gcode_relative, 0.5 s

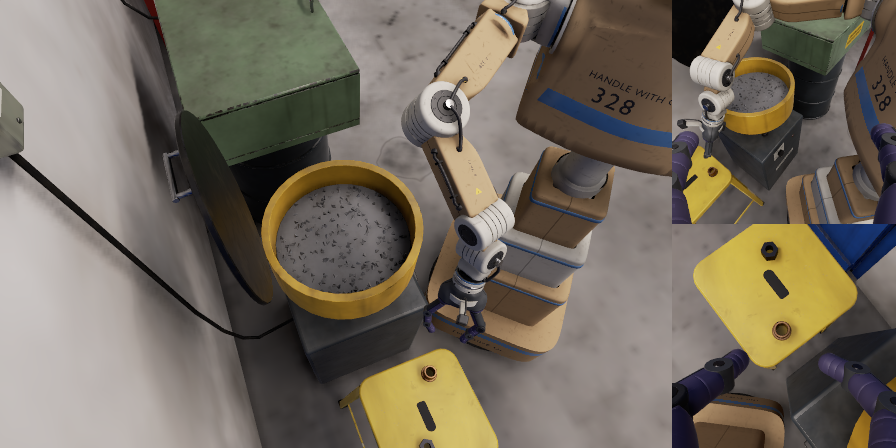R 531 -186 879, 41 4 -91, 10 -100 0, 52, tips 0 -35 146, 0 34 146. L 299 70 1310, -13 -85 -51, -99 13 4, 126, tips 0 75 146, 0 -74 147. Camera 835 -267 1797, -43 -24 -87, -41 91 -5

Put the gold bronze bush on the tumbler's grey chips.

T1 G91 G1 X0.7 Y-0.1 Z-45.7 A0.0 B0.0 C0.0 S52.8
T2 G91 G1 X0.4 Y-0.1 Z-46.0
